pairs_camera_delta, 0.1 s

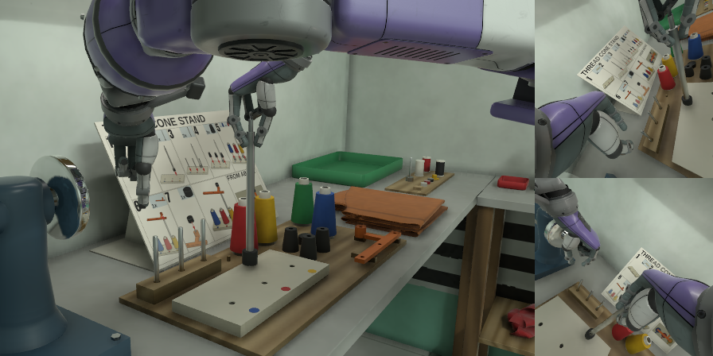R -25 -65 795, -2 98 21, -92 -10 38, 5, tips 14 37 124, 24 57 126, 6 57 125, -10 43 56. L -181 25 705, -2 98 21, 27 21 -94, 10, tips 15 -29 124, 15 -64 125, 6 -43 75, -10 -40 66. Base. Camera 360, 1 -98 -21

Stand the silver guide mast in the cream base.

R: position x=+0 y=-1 z=-1 rotation rx=-0.1 ry=+24.4 rz=+5.1 grip=-5 thumb thumb_x=+1 thumb_y=+13 thumb_z=-5 index index_x=-2 index_y=-7 index_z=-2 middle middle_x=+0 middle_y=-8 middle_z=-3 ring ring_x=+0 ring_y=+0 ring_z=+0 | L: position x=+1 y=+0 z=+0 grip=+1 thumb thumb_x=+0 thumb_y=+0 thumb_z=+0 index index_x=-1 index_y=+0 index_z=+0 middle middle_x=+0 middle_y=+0 middle_z=+1 ring ring_x=+0 ring_y=+0 ring_z=+0 | base forward=+0 left=+0 turn_left=+0.0
